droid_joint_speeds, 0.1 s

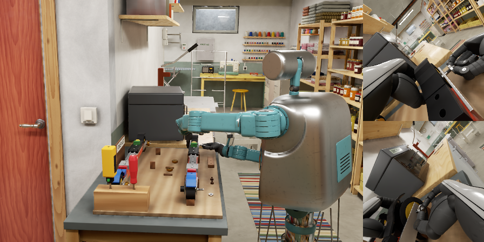R joints 20 14 -33 98 -50 -39 163, 608 -123 942, 82 58 0, 57 -81 -14, 6, tips 17 32 106, 18 62 107, 6 45 64. L joints 92 3 -104 48 118 -21 -27, 663 -83 949, 20 -27 -94, -54 77 -34, 6, tips 16 -33 124, 16 -64 125, 7 -45 63. Torso joints 303. Base. Camera -526 1469 1495, 61 -76 -21, -78 -63 1

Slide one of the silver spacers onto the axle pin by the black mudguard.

[0.06, -0.16, 0.06, -0.12, -0.03, 0.07, -0.09, 1.00, 0.000, 0.000, 0.000, 0.000, 0.000, 0.000, 0.000, 0.000, 0.000, 0.04, 0.01, -0.02, 0.03, -0.01, 0.00, 0.04, 1.00, 0.000, 0.000, 0.000, 0.000, 0.000, 0.000, 0.000, 0.000, 0.000, -0.010, 0.000, 0.000, 0.00]
